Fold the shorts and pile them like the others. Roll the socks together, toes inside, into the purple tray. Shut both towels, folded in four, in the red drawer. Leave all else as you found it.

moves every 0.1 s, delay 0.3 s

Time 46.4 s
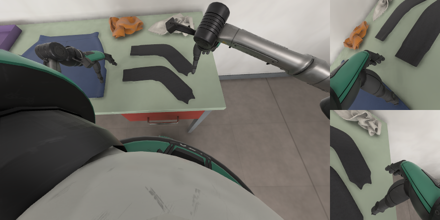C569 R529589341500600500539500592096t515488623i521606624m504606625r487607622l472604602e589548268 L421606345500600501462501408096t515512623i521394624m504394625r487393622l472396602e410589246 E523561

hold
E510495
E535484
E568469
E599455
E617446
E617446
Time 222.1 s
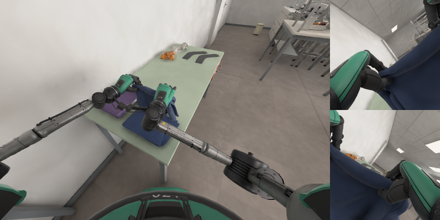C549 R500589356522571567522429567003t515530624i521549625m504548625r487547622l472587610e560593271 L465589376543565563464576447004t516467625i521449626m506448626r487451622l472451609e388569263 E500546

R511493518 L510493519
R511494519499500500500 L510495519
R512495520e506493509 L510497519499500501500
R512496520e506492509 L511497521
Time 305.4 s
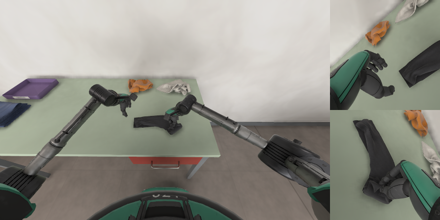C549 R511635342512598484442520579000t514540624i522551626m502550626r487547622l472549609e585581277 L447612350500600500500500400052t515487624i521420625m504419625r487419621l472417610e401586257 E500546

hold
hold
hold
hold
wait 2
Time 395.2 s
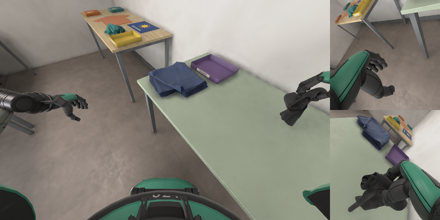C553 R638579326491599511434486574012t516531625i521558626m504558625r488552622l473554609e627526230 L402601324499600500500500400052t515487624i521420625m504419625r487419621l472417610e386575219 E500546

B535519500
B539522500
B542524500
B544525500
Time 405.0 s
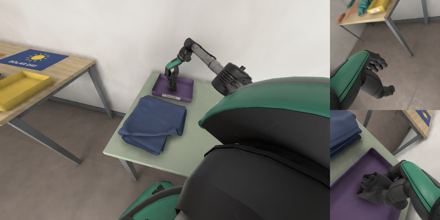C548 R520601411514599499401514510012t516531625i521558626m504558625r488552622l473554609e561550333 L364603233500600500568500427052t515487624i521420625m504419625r487419621l472417610e422577144 E457543

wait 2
R501501499500500498500
R503503499499500495500
R505505500499500492500
R505506500499500490500
R505507500499500489500
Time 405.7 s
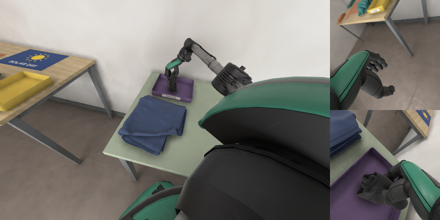C548 R520601411514599499401514510012t516531625i521558626m504558625r488552622l473554609e561550333 L364603233500600500568500427052t515487624i521420625m504419625r487419621l472417610e422577144 E457543

R504507499499500488500
R503508499499500488500
R501508500499500488500
R499508500499500488500
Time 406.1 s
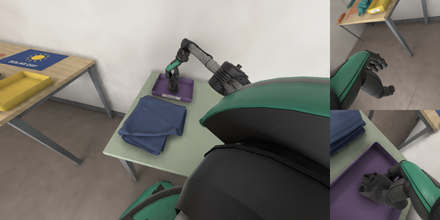C548 R522604411527596497404527509012t516531625i521558626m504558625r488552622l473554609e557550334 L364603233500600500568500427052t515487624i521420625m504419625r487419621l472417610e422577144 E457543

R498507500499500488500
R498506500500500488500
R498506500500500489500
R499506501499500490500
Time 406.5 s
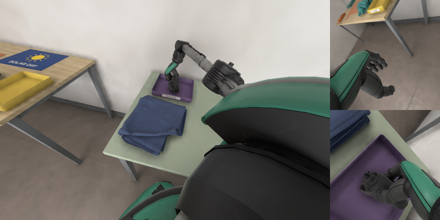C548 R524607410543590495410544509012t516531625i521558625m504558625r488552622l473554609e551549336 L364603233500600500568500427052t515487624i521420625m504419625r487419621l472417610e422577144 E457543

R499506501499500490500
R498504500499500492500
R499502500500499495500
R500500500500499497500
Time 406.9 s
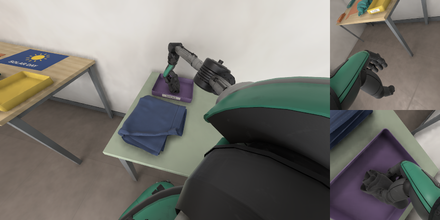C548 R524610411557582494418557508012t516531625i521558625m504558625r488552622l473554609e542548337 L364603233500600500568500427052t515487624i521420625m504419625r487419621l472417610e422577144 E457543

hold
R500500500
hold
hold
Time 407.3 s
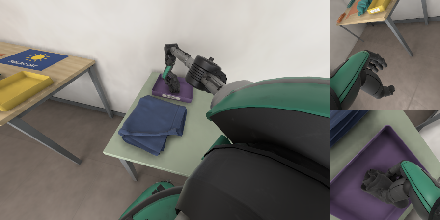C548 R524611411564577494424564507012t516531625i521558625m504558625r488552622l473554609e535547337 L364603233500600500568500427052t515487624i521420625m504419625r487419621l472417610e422577144 E457543

R502498500501500508500t499503499i500498500
R504496499501500515500t499498500i500504501m500505501r499507501l498507501
R506495499502501517500t499489500i500515501m500516501r500515501l498515502
R503496499502501516500t500483499i500521499m501518500r500526500l499526500
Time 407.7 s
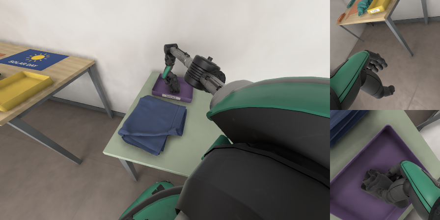C548 R523611411563577494423564507012t516531625i521558625m504558625r488552622l473554609e534547337 L364603233500600500568500427052t515487624i521420625m504419625r487419621l472417610e422577144 E457543

R501497499501500514500i500517499m501516500r501519499l501521499
R499497500501500512500m500510500
R499498500501500511500t500497500m500505500r500506499l501505499
R500498500500500510500
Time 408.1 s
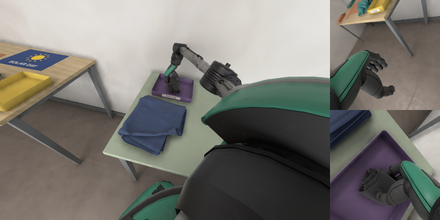C548 R524610411544590496411544509042t515518625i521575626m504574625r487573623l471575611e550550336 L364603233500600500568500427052t515487624i521420625m504419625r487419621l472417610e422577144 E457543

R500499500500500509500i500501500e509499498
R499498500501500508500
R499498500501500507500
R499498500500500506500
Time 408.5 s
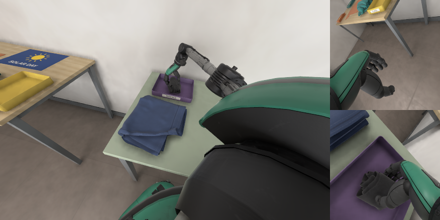C548 R523609411530595497405530509053t515513624i521581626m504581626r488582621l472583609e556552334 L364603233500600500568500427052t515487624i521420625m504419625r487419621l472417610e422577144 E457543

R499499500500500506500
R499499500500500505500
R499499500500500505500
R499499500501500504500
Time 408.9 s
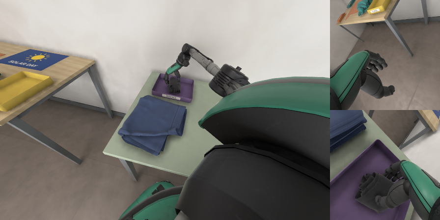C548 R522609411520598498403521509054t515513624i521581626m504581626r488582621l472583609e559551333 L364603233500600500568500427052t515487624i521420625m504419625r487419621l472417610e422577144 E457543

R499499500501500504500
R498499500500500504500
R498499500500500504500
R498499500500500503500
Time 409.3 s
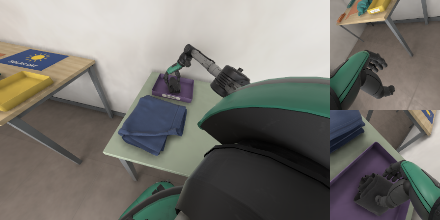C548 R522608411514599499401514510054t515513624i521581626m504581626r488582621l472583609e560552333 L364603233500600500568500427052t515487624i521420625m504419625r487419621l472417610e422577144 E457543

hold
R500499499500500501500
hold
hold
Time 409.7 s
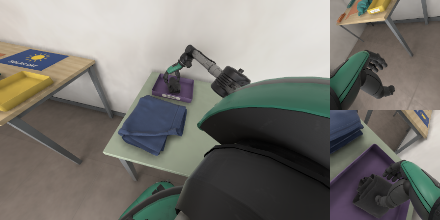C548 R521608411509600499401509510054t515513624i521581626m504581625r488582621l472583609e561553332 L364603233500600500568500427052t515487624i521420625m504419625r487419621l472417610e422577144 E457543

hold
R500493500
R500485500
R500476500500501501500
R500471498500502502500
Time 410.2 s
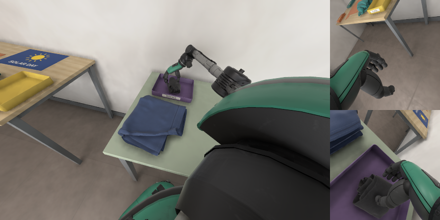C548 R521608411508600499401508510054t515513624i521581626m504581625r488582621l472583609e562553332 L364603233500600500568500427052t515487624i521420625m504419625r487419621l472417610e422577144 E457543

R502466494501503503500
R504465490501505504500
R505468486500506505500
R506473484500506505500
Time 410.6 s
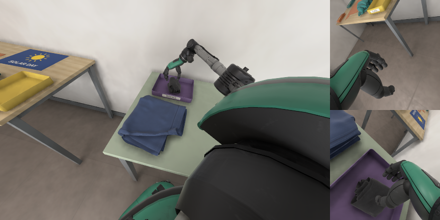C548 R521599411507600499401507511054t515513624i521581626m504581625r488582621l472583609e564550332 L364603233500600500568500427052t515487624i521420625m504419625r487419621l472417610e422577144 E457543

R507478482500507503500
R509482480500509501500
R512485477499509501500
R515485474499509501500
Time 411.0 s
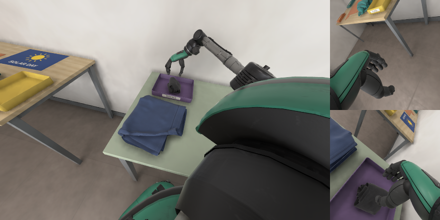C548 R522586406501600500402501519054t515513624i521581626m504581625r488582621l472583609e577545327 L364603233500600500568500427052t515487624i521420625m504419625r487419621l472417610e422577144 E457543

R518487471499509500500e527447470
R520490469499510500500e523451466
R521493470499509501500
R521496473499508501500
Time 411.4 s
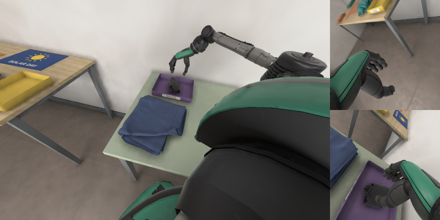C548 R527579396500600501405500531054t515513624i521581626m504582625r488582621l472583609e591530318 L364603233500600500568500427052t515487624i521420625m504419625r487419621l472417610e422577144 E457543

R517497478500506500500
R512498484500504500500
R506500491
R502500497
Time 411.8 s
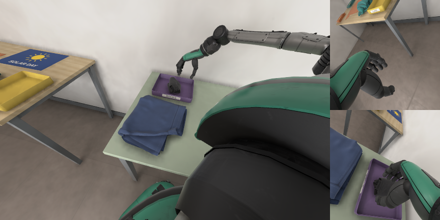C548 R535576384500600500410500543054t515513624i521581626m504581625r488582621l472583609e599512305 L364603233500600500568500427052t515487624i521420625m504419625r487419621l472417610e422577145 E457543

hold
hold
hold
hold
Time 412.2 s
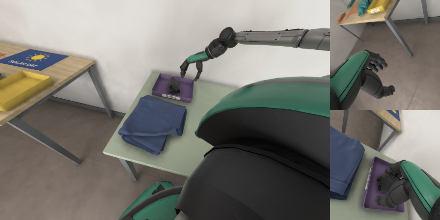C548 R538575380500600501411499546054t515513624i521581626m504581625r488582621l472583609e600508299 L364603233500600500568500427052t515487624i521420625m504419625r487419621l472417610e422577145 E457543

R498501499
R491505497499498499500
R482511494498496497500
R473517491497494496500e495514517
R465520488497492496500e493522522
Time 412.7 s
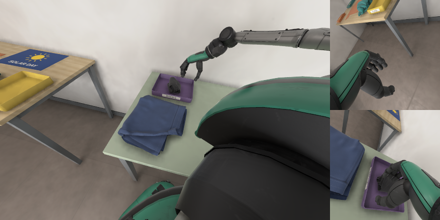C548 R538575380500600500411500546054t515513624i521581626m504581625r488582621l472583609e600509299 L364603233500600500568500427052t515487624i521420625m504419625r487419621l472417610e422577144 E457543

R457522485498490496500e491526524
R452524482499490496500
R448523481501491496500
R446521481503493497500
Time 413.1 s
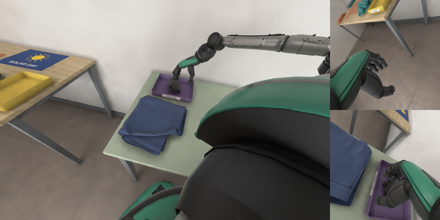C548 R528582376505600497408506539054t515513624i521581626m504581625r488582621l472583609e598514306 L364603233500600500568500427052t515487624i521420625m504419625r487419621l472417610e422577145 E457543

R444517482504496499500
R445512485506499501500
R447507489508503504500e478546514
R450501493509507507500e477547509
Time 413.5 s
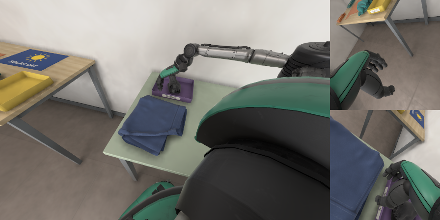C548 R507592369511599498404511527054t515513624i521581626m504581625r488582621l472583609e592528317 L364603233500600500568500427052t515487624i521420625m504419625r487419621l472417610e422577144 E457543

R454497496509510509500e475547505
R458491500508513511500e476544501
R463487503507516513500e477541497
R470485505506517514500e478538494
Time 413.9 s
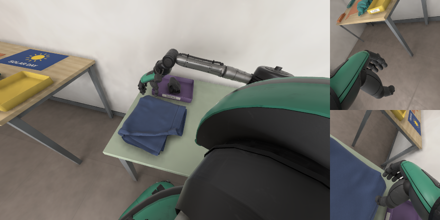C548 R484595364507600507405504531054t515513624i521581626m504581625r488582621l472583609e582548323 L364603233500600500568500427052t515487624i521420625m504419625r487419621l472417610e422577144 E457543

R476483506505517514500e480534492
R483484507504516513500e482530491
R488485507503514512500e484525490
R492488506502512510500e487520491
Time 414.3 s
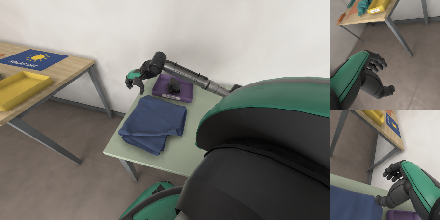C548 R469591365494599515413487548054t515513624i521581626m504582625r488582621l472583609e572565323 L364603233500600500568500427052t515487624i521420625m504419625r487419621l472417610e422577144 E457543

R496491505501510507500e491514493
R498495503501506504500e494509496
R499497501501502502500
hold
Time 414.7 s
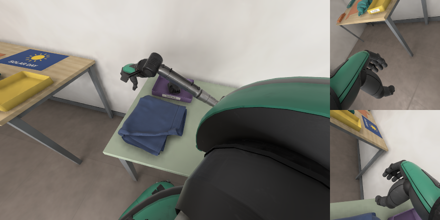C548 R461584368479595523431469566054t515513624i521581626m504581625r488582621l472583609e565576319 L364603233500600500568500427052t515487624i521420625m504419625r487419621l472417610e422577144 E457543

hold
R500500500500500500500
hold
L500497506501500501500
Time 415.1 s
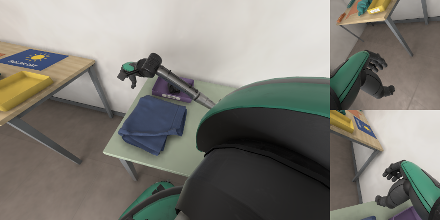C548 R461583369477594525436466569054t515513624i521581626m504581625r488582621l472583609e564578318 L364603233500600500568500427052t515487624i521420625m504419625r487419621l472417610e422577144 E457543

L500493515502500502500
L499487526504500504500
L499483536506500506500
L499480542508500507500
L499479545508500507500
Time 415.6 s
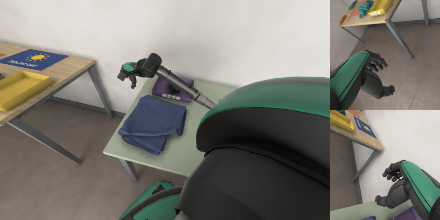C548 R461583369477594525436466569054t515513624i521581626m504581625r488582621l472583609e564578318 L364601237498600502568503427052t515487624i521420625m504419625r487419621l472417610e421577146 E457543

L499479546508500507500
L499479547508500507500
L499480544508500507500
L499482540508500507500
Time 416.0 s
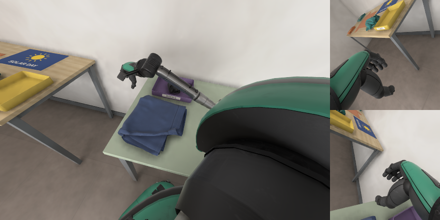C548 R461583369477594525436466569054t515513624i521581626m504581625r488582621l472583609e564578318 L363593255488599512567517428052t515487624i521420625m504419625r487419621l472417610e413578154 E457543

L500486531506500505500
L500489523505501504500
L500494514
hold
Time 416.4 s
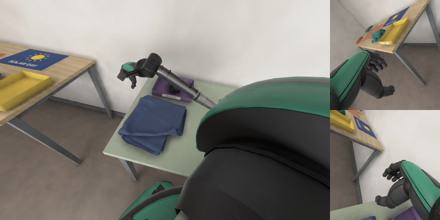C548 R461583369477594525436466569054t515513624i521581626m504581625r488582621l472583609e564578318 L362585273479595522565530430052t515487624i521420625m504419625r487419621l472417610e408581168 E457543

hold
L500499499
hold
B498499495
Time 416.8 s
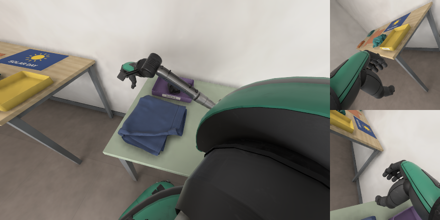C548 R461583369477594525436466569054t515513624i521581626m504581625r488582621l472583609e564578318 L362583278477594525563534431052t515487624i521420625m504419625r487419621l472417610e407582174 E457543

L500500500 B494496484
B487493469
B481490455
B476487443
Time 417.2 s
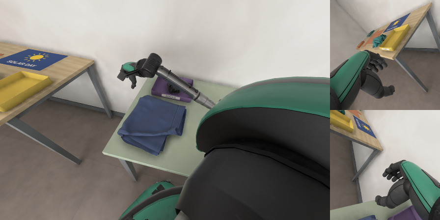C548 R461583369477594525436466569054t515513624i521581626m504582625r488582621l472583609e564578318 L362583278477594525563534431052t515487624i521420625m504419625r487419621l472417610e408582173 E457543

B472484434
B469483428
B468483424
B468484424
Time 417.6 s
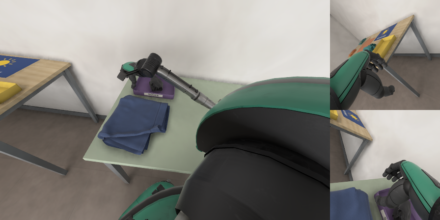C548 R461583369477594525436466569054t515513624i521581626m504581625r488582621l472583609e560578320 L362583278477594525563534431052t515487624i521420625m504419625r487419621l472417610e407582172 E457543

B469484428
B472485435
B477487444
B482490456
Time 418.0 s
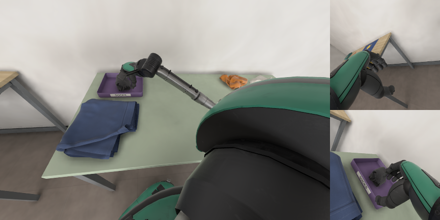C549 R461583369477594525436466569054t515513624i521581626m504581625r488582621l472583609e559578320 L362583278477594525563534431052t515487624i521420625m504419625r487419621l472417610e406582171 E457543

B488493470
B494496485
B498496493
B498490490
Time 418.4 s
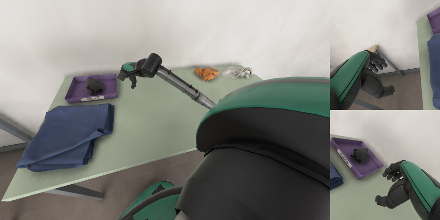C549 R461583369476594525436466569054t515513624i521581626m504581625r488582621l472583609e561578319 L362582278477594525563534431052t515487624i521420625m504419625r487419621l472417610e406582173 E457543

B496482480
B493473471
B491466463
B490459457
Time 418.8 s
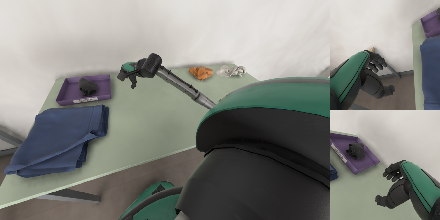C548 R461583369477594525436466569054t515513624i521581626m504582625r488582621l472583609e564578318 L362583278477594525564534431052t515487624i521420625m504419625r487419621l472417610e408582173 E457543

B489455450
B487451446
B486448442
B485446441
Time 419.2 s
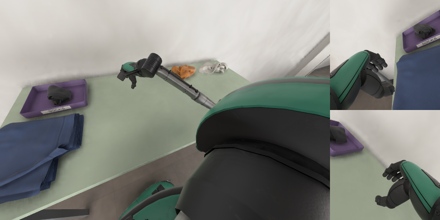C548 R461583369477594525436466569054t515513624i521581626m504581625r488582621l472583609e564578318 L362583278477594525563534431052t515487624i521420625m504419625r487419621l472417610e407582174 E457543

B485447441
B486449444
B488452447
B489456452
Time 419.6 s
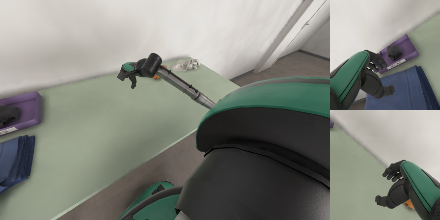C549 R461583369477594525436466569054t515513624i521581626m504581625r488582621l472583609e564578318 L362583278477594525563534431052t515487624i521420625m504419625r487419621l472417610e407582173 E457543

B490462458
B492469466
B494477474
B497485484
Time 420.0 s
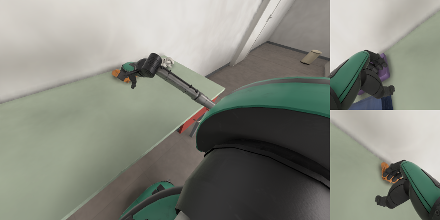C549 R461583369477594525436466569054t515513624i521581626m504581625r488582621l472583609e560578317 L362583278477594525563534431052t515487624i521420625m504419625r487419621l472417610e406582171 E457543

B499492492
B502491492
B505480483
B509465471
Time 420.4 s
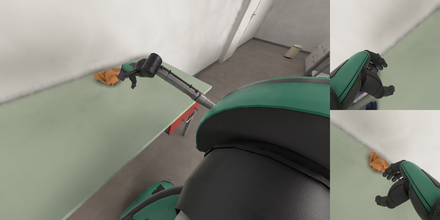C549 R461583369476594525436466569054t515513624i521581626m504581625r488582621l472583609e563578317 L362582278477594525563534431052t515487624i521420625m504419625r487419621l472417610e406582173 E457543

B512453461
B513445454
B514441451
B513443452
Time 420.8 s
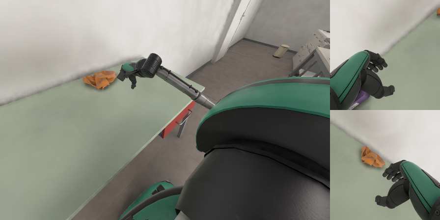C548 R461582370477594526436466569054t515513624i521581626m504581625r488582621l472583609e562578318 L362583278477594526564534431052t515487624i521420625m504419625r487419621l472417610e408582171 E457543

B512449457
B510459465
B508472476
B504486488
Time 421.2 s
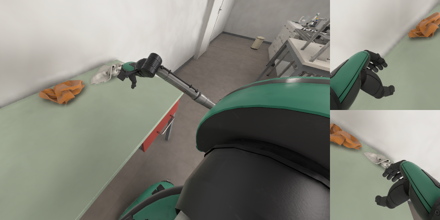C549 R461583369477594525436466569054t515513624i521581626m504581625r488582621l472583609e561578316 L362583277477594525563534430052t515487624i521420625m504419625r487419621l472417610e406582169 E457543

B505490492
B511482485
B520469475
B526459466
